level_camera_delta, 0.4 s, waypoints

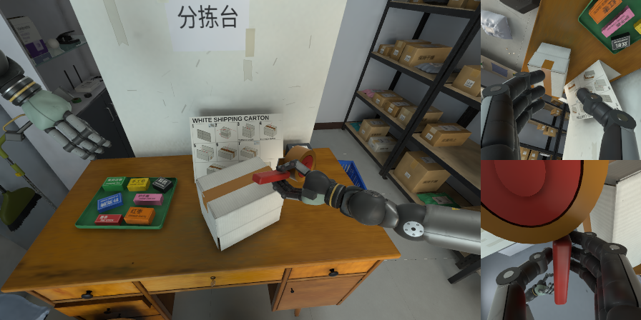R 118 434 442, -71 22 67, -6 93 -37, 16, tips 0 -17 144, 23 18 147, 0 16 147, -23 14 146. L -355 306 422, 50 86 9, -48 19 85, 44, tips 0 32 145, 23 -30 146, 0 -30 146, -23 -30 146. Base. Head -11 40. Camera 719, 0 65 76, 100 0 0

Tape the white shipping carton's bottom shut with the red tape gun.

R621587490496478474485t500525488i500478490m500481491r500486495 L500501501500500500501t500500500i500500500m500500500r500500500 B500500500
